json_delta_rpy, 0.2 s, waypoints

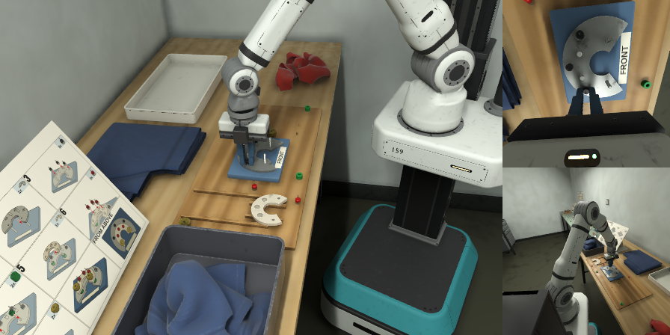R 430 -334 50, -1 0 -100, -34 94 0, 11. Base. Camera 1149 189 721, -64 -46 -62, -54 84 -6

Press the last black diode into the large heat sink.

{"arm": {"position": {"x": 0.0, "y": 0.0, "z": -7.2}, "rotation": {"roll": 0.1, "pitch": 0.0, "yaw": 0.0}, "grip": 0.00}}
